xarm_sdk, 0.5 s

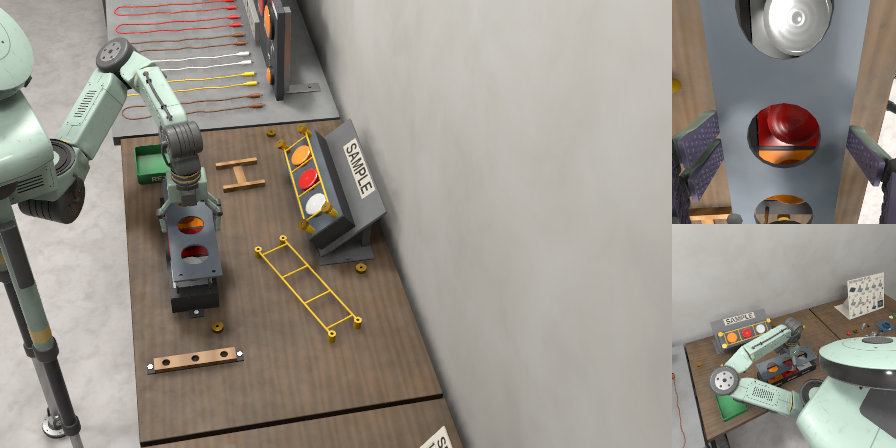R 476 -160 106, 0 0 -100, -94 35 0, 103. Base. Camera -49 -1414 1423, 43 58 -70, 83 -55 6
arm.set_servo_cartesian([476.1, -160.0, 105.5, -179.9, 0.0, -110.7])
arm.set_gripper_position(733)
base.move(0.0, 0.0, 0.0)

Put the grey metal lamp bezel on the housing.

arm.set_servo_cartesian([465.9, -155.1, 95.9, -180.2, 0.0, -110.7])
arm.set_gripper_position(666)
base.move(0.2, 0.2, 0.0)
